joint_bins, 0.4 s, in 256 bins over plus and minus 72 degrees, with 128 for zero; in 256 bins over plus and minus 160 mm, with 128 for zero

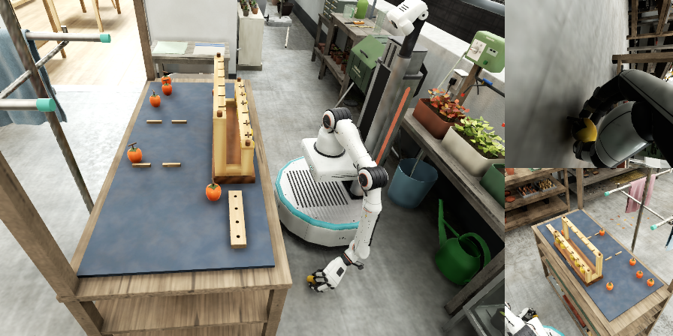R joints -100 99 73 -109 64 94, 190 470 35, 61 -35 -71, 49 87 0, 37, tips 21 35 177, 34 93 178, 9 95 178, -14 57 89, -30 56 80. Torso joints 141. Base. Camera 715 1221 1484, -15 -75 -64, -99 15 6

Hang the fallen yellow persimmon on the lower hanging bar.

128 111 148 126 128 131 41 128 130 129 129 127 128 128 127 128 128 129 124 128 129 126 128 128 128 128
